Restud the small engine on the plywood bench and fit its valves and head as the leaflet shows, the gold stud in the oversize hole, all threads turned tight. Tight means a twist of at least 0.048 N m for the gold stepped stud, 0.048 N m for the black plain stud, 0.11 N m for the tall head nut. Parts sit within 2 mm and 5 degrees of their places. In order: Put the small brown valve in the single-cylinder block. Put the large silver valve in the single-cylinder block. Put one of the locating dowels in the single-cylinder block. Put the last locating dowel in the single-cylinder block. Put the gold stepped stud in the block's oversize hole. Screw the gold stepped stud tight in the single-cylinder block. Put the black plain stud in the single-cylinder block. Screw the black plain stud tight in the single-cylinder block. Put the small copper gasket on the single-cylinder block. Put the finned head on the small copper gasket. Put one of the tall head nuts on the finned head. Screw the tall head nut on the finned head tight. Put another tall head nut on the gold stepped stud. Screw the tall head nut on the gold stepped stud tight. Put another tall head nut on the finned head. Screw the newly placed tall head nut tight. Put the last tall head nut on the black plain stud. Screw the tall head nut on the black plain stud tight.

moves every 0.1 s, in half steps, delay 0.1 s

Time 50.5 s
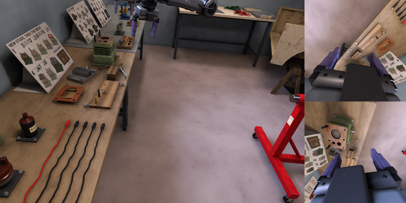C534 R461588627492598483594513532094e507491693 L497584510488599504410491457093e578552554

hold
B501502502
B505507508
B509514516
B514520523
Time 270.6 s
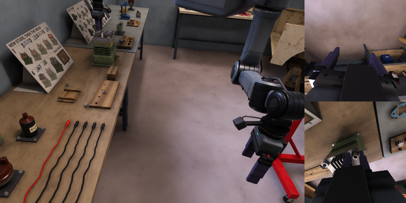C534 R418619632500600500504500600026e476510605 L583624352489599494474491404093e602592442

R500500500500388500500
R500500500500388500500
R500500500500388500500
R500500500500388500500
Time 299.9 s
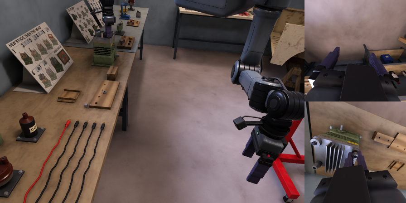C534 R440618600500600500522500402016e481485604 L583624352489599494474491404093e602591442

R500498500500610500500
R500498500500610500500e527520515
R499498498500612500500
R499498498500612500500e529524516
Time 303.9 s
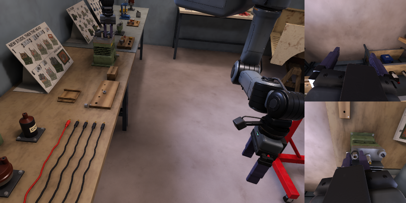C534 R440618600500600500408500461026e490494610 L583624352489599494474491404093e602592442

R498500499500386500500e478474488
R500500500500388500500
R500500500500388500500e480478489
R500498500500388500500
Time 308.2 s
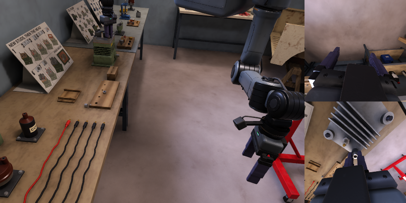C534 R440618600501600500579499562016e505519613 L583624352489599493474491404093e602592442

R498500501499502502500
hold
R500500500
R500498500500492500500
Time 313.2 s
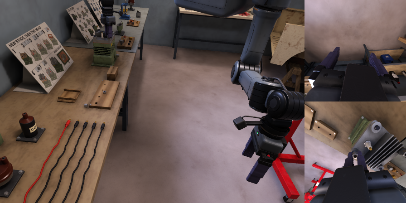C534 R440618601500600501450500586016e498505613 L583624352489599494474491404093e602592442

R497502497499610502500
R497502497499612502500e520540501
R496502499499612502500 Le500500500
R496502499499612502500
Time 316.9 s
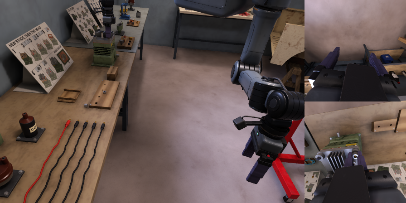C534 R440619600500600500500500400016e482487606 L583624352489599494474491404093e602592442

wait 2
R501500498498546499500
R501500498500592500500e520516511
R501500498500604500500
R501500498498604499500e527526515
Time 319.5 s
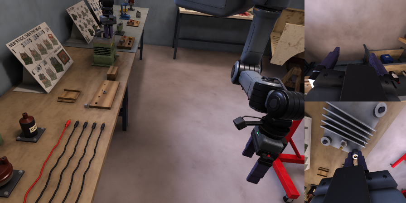C534 R440619600501600500583500556026e505519613 L583624352489599493474491404093e602592442

R499500502
R499500502500490500500
R500500500500452500500
R500500500500412500500e491476502
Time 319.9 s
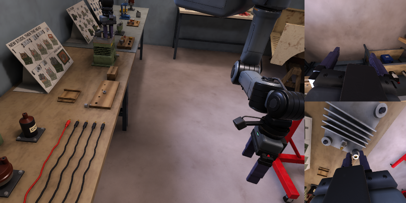C534 R440619600500600500578500563026e504517613 L583624352489599494474491404093e602592442

R500500500499396502500
R500500500500394500500
R500500500500392500500e482466499
R500500500500392500500
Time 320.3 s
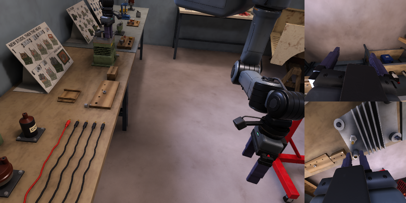C534 R440619600500600500510500600026e500510613 L583624352489599494474491404093e602592442

R502500501500392500500e484472498
R500500500500392500500
R500500500500392500500
R500498500500392500500e483466495
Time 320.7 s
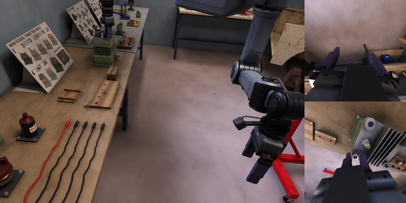C534 R440619600500600500432500574026e496503612 L583624352489599494474491404093e602592442

R500498500500392500500
R500500500500392500500e481472493
R500500500500394500500
R500500500500392500500
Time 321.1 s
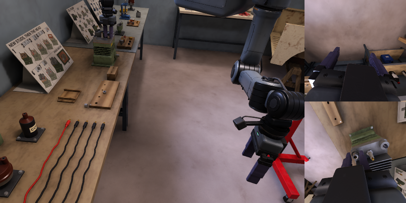C534 R440619600500600500400500499026e491496610 L582624352489599494474491404093e602592442

R500500500500392500500e480476490
R500500500499392502500
R500500500500392500500
R500500500500392500500e478478488
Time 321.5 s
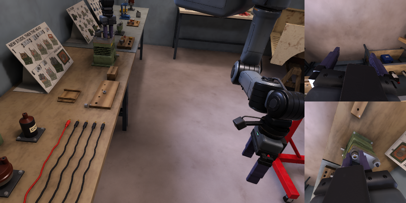C534 R440619600500600500434500425026e486490608 L583624352489599494474491404093e602592442

R500500500500392500500
R502500501500400500474
R500500500500440500500
R498500499500480500500
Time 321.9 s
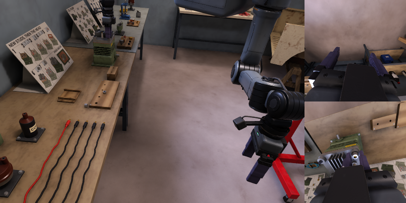C534 R440619600500600500504500400026e481486605 L583624352489599494474491404093e602592442

R500500500
hold
hold
hold
hold
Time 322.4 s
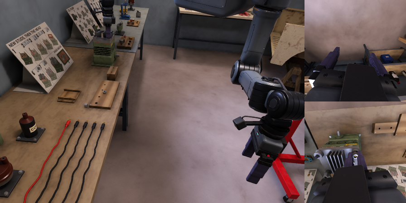C534 R440619600500600500508500400016e481486605 L583624352489599494474491404093e602592442

R501500498500548500500e518512511
R501500498500596500500
R501500498498610499500
R501500498500612500500e529526516
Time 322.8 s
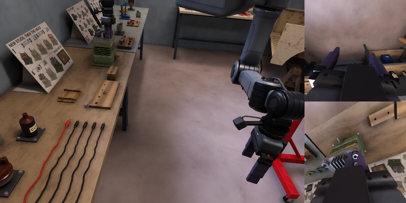C534 R440619601500600500452500412016e485490607 L582624352489599494474491404093e602591442

R501500498500612500500
R501500498498612501500
R501500498500612500500e522524510
R499500496500612500500
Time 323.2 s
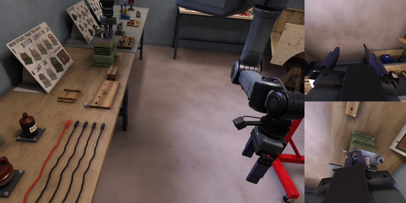C534 R440619601500600501402500478016e490495610 L583624352489599493474491404093e602592442

R499500496500612500500e524532511
R499500498500612500500
R499500498499612502500e527532509
R497500497499612502500
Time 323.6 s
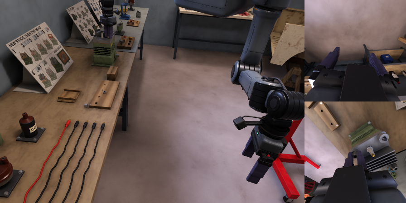C534 R440619601500600501420500560016e496502612 L583624352489599494474491404093e602591442

R497500497500612500500e519536505
R497500497499612502500
R497500497499612502500
R496500499499612502500e522540502
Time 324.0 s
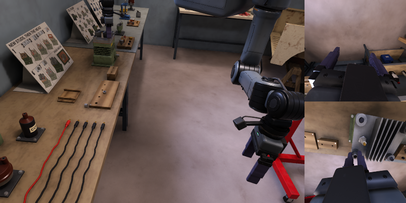C534 R440619600501600500493500600016e500509613 L583624352489599493474491404093e602592442

R496500499499612502500
R496500499499614502500
R496500499500612500500e515536498
R496500499500604500510
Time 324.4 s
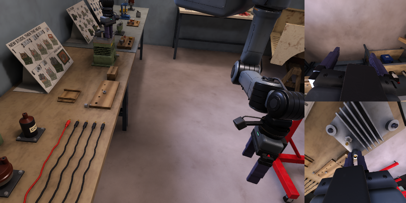C534 R440619600501600500571499570016e504518613 L583624352489599493474491404093e602592442

R498500499499564502500
R498500501499522502500
hold
R498500499
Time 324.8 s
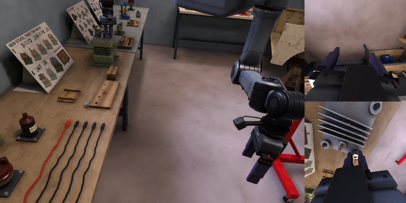C534 R440619600500600500588500547026e505520613 L583624352489599493474491404093e602592442

hold
R500500500500492500500
R500500500500454500500e496490501
R500500500500412500500
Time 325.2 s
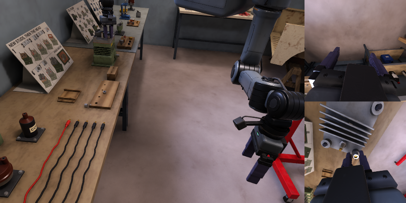C534 R440619600500600500580500560026e505519613 L583624352489599494474491404093e602592442

R500500500500394500500
R500500500500392500500e483466502
R502500501500392500500
R500498500500392500500e486470498
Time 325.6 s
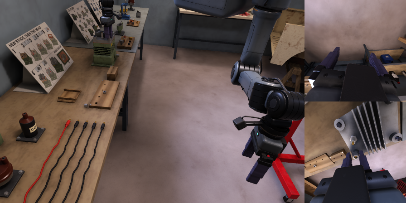C534 R440619600500600500509500600026e501511613 L583624352489599494474491404093e602593441

R500498500500392500500
R500500500500394500500
R500500500500394500500e484470498
R498500501499392502500
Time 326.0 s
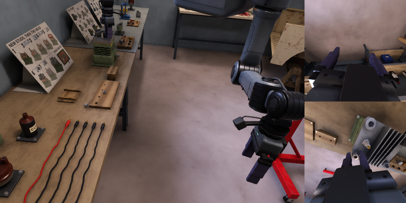C534 R440619600500600500433500574026e497504612 L582624352489599494474491404093e602591442

R499502502500392500500
R502500501500392500500e479470492
R501498498500392500500
R500500500500392500500e480472490
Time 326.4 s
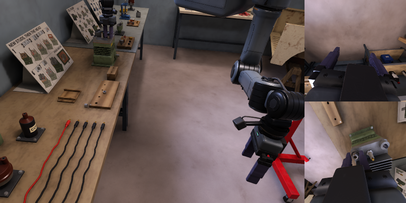C534 R440619600500600500400500499026e492497611 L583624352489599494474491404093e602592442

R498500499500392500500
R500500500499392502500e482476491
R500500500499394502500
R500500500500394500500e476478488
